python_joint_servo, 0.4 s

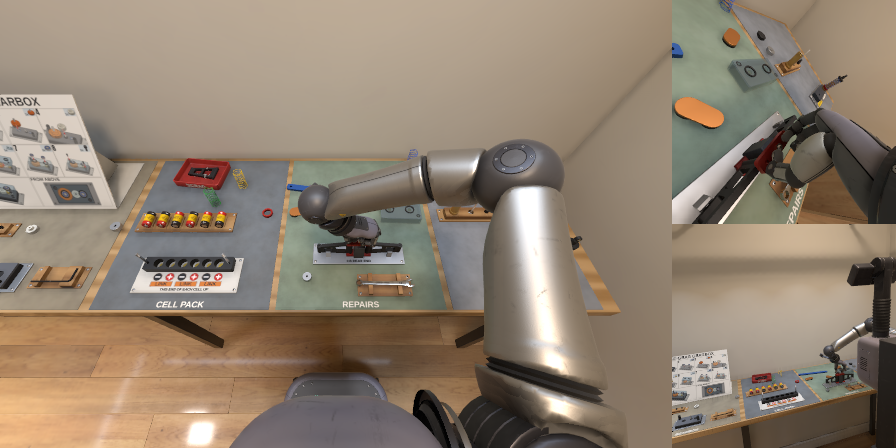R joints 106 15 57 102 89 94 -16, 443 -59 70, 0 1 -100, 14 -99 -1, 8, tips 14 25 90, 15 54 92, 6 36 62, -8 34 56. Torso joints 780. Base. Head 0 56. Camera 122 0 619, 56 0 -83, 0 -100 0
arm.servo_j([1.847, 0.270, 0.992, 1.780, 1.558, 1.646, -0.282])
arm.gripper.move(0.008)
arm.move_thumb(0.014, 0.025, 0.090)
arm.move_index(0.015, 0.054, 0.092)
arm.move_middle(0.006, 0.036, 0.062)
arm.move_ring(-0.008, 0.034, 0.056)
torso.move(0.780)
base.move(0.000, 0.000, 0.000)
head.move(0.001, 0.976)

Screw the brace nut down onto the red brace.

arm.servo_j([1.998, 0.463, 0.837, 2.159, 1.012, 1.273, -0.880])
arm.gripper.move(0.007)
arm.move_index(0.014, 0.054, 0.092)
arm.move_middle(0.006, 0.036, 0.061)
head.move(0.000, 0.974)
